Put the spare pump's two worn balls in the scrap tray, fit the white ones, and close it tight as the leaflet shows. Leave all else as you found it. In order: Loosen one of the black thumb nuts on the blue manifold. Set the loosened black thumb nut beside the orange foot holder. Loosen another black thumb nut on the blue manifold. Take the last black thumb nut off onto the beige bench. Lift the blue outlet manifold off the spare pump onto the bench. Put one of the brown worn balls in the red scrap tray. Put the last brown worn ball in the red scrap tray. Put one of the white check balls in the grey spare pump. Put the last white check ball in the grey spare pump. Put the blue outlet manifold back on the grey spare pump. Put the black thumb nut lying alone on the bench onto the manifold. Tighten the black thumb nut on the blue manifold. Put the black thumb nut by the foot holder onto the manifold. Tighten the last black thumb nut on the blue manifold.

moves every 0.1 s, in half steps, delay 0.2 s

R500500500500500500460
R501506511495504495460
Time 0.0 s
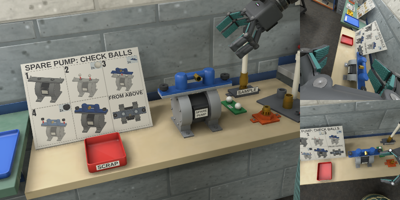C527 R552563461423563505491481598112e711516486

R504514526489508485460
R505522545484514475460
R509528560480520466476
R511532567479524461500
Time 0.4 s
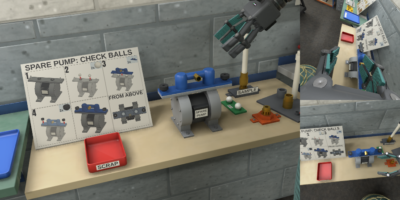C527 R553566466430571504495489599057e709517488

R511534567480528460500
R513534570481530460500
R513534570484530459500
R513534570486532457500
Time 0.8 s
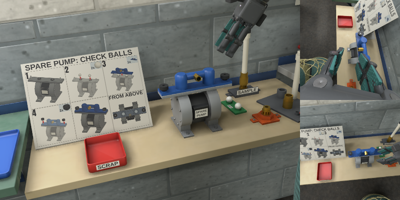C527 R555573481454589503514504599045e700515490

R512534571488532458500
R511530567492532461500
R511528563495530464500
R508522548497524470500
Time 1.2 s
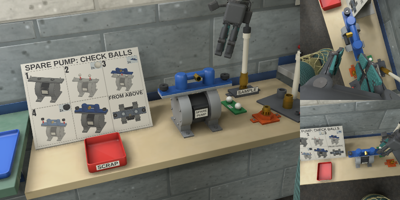C527 R558581496483598500538507592045e687511491

R506516533500516477500
R503508519502510486500
R502502509
hold
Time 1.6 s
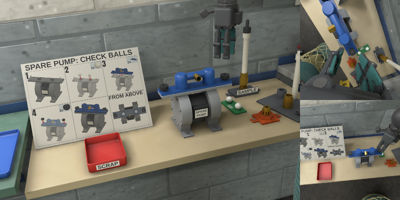C527 R560584504499600499550501586045e677509491

hold
hold
R498504499500500500493
R500520500
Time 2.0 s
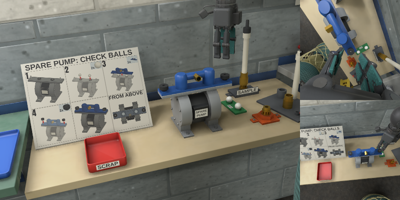C527 R560584504500600500551500586045e677508491

R503540503
R505556503
R505562503
R504554501
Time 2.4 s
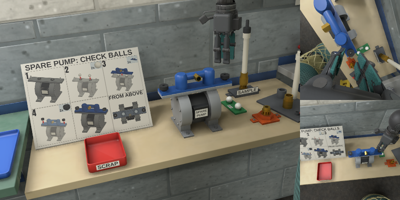C527 R560592505500600500551500586038e676511493

R502542501
R500532500
R501526498
R501516498
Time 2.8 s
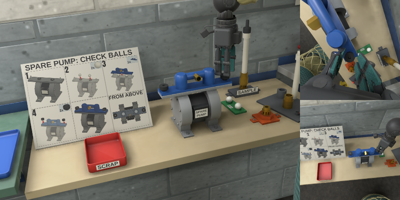C527 R561602505500600500551500586038e676514495

hold
hold
R498498499500500500481
hold
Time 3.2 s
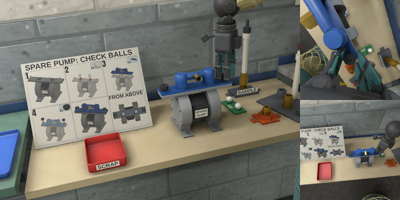C527 R561604505500600500551500586038e675515496

R500500500
hold
hold
hold
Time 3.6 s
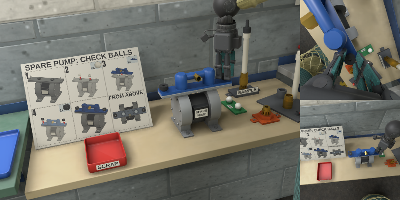C527 R561604505500600500551500586028e675515496

R500500500500458500500
R500500500500416500500
R498500499500400500500
R498500499500398500500
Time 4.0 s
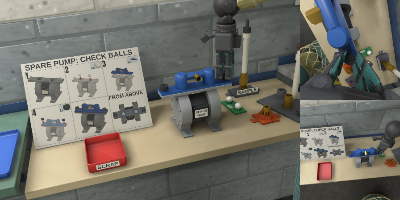C527 R561604505500600500523500597028e677519499

R498500499499398502500
R498500499499398502500
R498500499498400501500
R498500499498400501500
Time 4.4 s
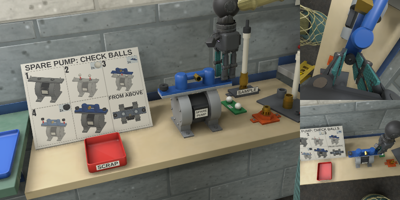C527 R561604505500600501448500586028e679529505

R498500499498400499500
R498500499498400499500
R499500498498398499500
R499500498498398499500
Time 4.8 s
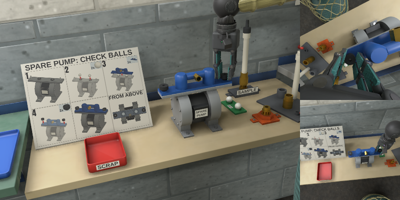C527 R561604505500600501404500527028e680538510

R499498498498400499500
R497498497498400499500
R497498497498398499500
R497498497498398499500e496540515
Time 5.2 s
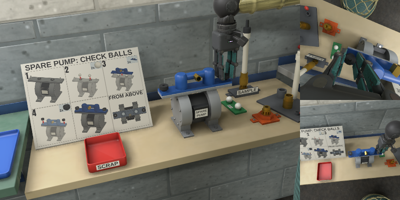C527 R561604505500600501412500453028e680546513

R497498497498400499500
R497498497498408499500
R497498497498442501500
R497498497498478501500
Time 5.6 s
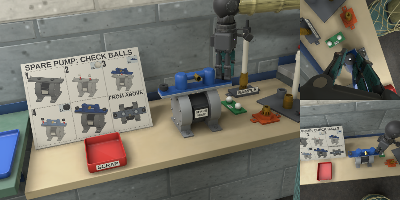C527 R561604505500600500467501406028e679553516

hold
hold
R497498497499502502510
R497498497499502502508
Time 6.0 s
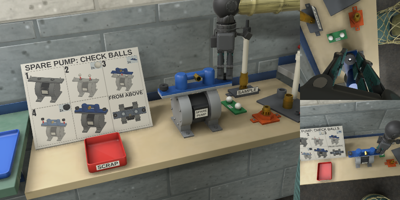C527 R561604505500600500476501403028e679554516

hold
R500500500498500499500
R500500500498508499500
R500500500500544500500
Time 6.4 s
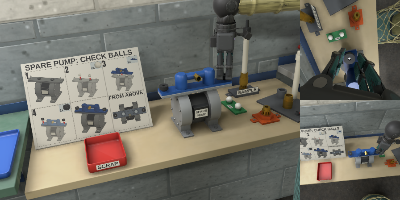C527 R561604505500600500476500403036e679554516

R500500500500584500500
R502500501500602500500e503472490
R500500500500604500500
R499500502501604498500
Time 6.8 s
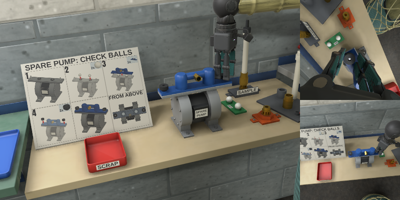C527 R561604505500600500430500428036e680550515

R500498500501604498500
R501498498500604500500
R500500500502604501500
R500500500500606500500
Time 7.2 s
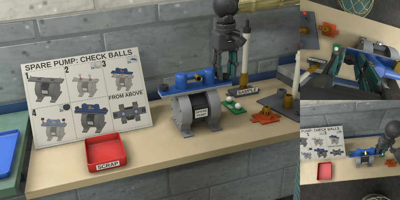C527 R561604505500600500400500499036e680541511

R498498499500606500500
R500498500500604500500e497464481
R500500500502604501500
R500500500502604501500
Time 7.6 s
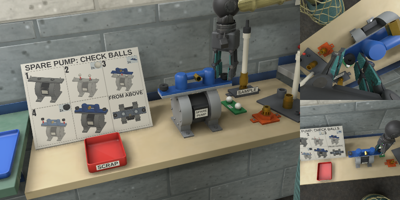C527 R561604505500600500429500570036e679532507

R500498500500604500500
R500498500500604500500
R500500500500604500500
R501498498500604500500
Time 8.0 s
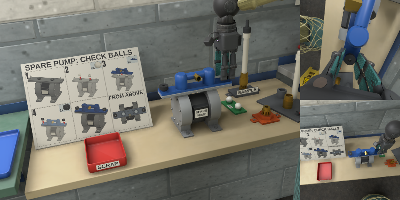C527 R561604505500600500500500600036e678522501

R501498498501606498500
R500498500502606499500
R500500500502604501500
R500498500502604501500
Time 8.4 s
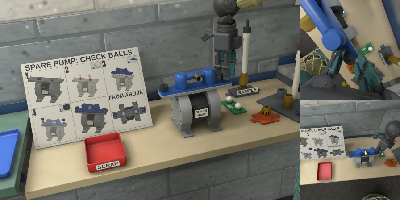C527 R561604505500600500572500570036e674511493

R500498500500604500500
R500500500500604500500
R500500500502604499500
R500498500502604499500
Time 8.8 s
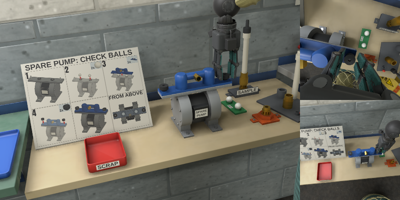C527 R561604505500600500600500498036e669500483

R500498500500604500500
R500500500500604500500
R502500501502598501500
R500498500502560499500
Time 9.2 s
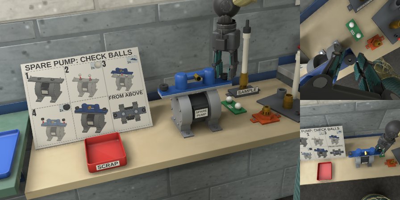C527 R561604505500600499569500428036e660489471

R500498500501520498500
hold
hold
R499498498500500500482
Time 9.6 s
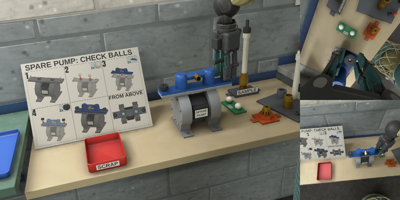C527 R561604505500600500547500412036e656486465

hold
hold
hold
R499500502500492500500
